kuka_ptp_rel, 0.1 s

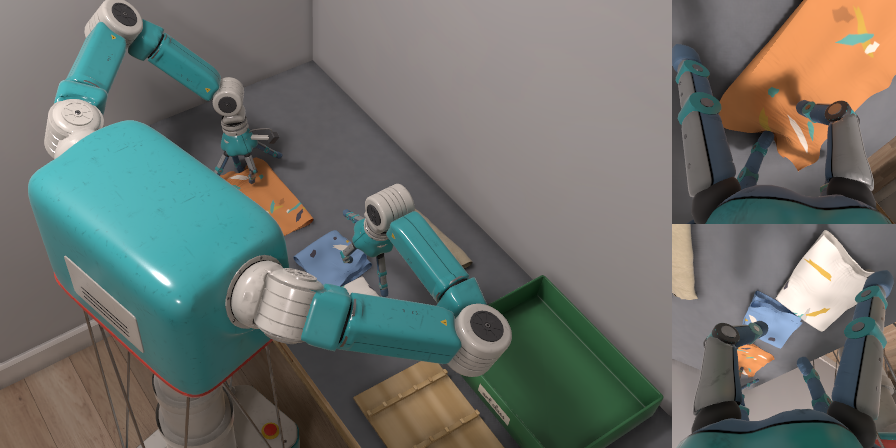R joints 50 59 -49 131 -103 82 98, 356 -175 151, 8 30 -95, -93 37 4, 50, tips 0 -32 123, 93 0 111, 0 31 123, -92 0 112. L joints 81 59 -110 99 -78 42 -59, 432 259 19, -5 -22 -97, -24 -94 23, 40, tips 0 27 123, 95 0 110, 0 -26 123, -95 0 110. Torso joints 435. Base. Camera -490 -829 1484, 49 43 -76, 67 -74 2

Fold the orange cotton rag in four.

R: PTP_REL {A1 0.02, A2 -0.02, A3 -0.01, A4 0.05, A5 -0.02, A6 0.03, A7 0.07}
R: GRIP(50.3)
L: PTP_REL {A1 0.80, A2 -0.63, A3 -0.87, A4 0.41, A5 -1.74, A6 0.34, A7 2.36}
L: GRIP(32.9)
L: SET_thumb({thumb_x 0.0, thumb_y 5.8, thumb_z 2.0})
L: SET_index({index_x 1.7, index_y 0.0, index_z -0.7})
L: SET_middle({middle_x 0.0, middle_y -7.1, middle_z 2.9})
L: SET_ring({ring_x -1.0, ring_y 0.0, ring_z 0.0})
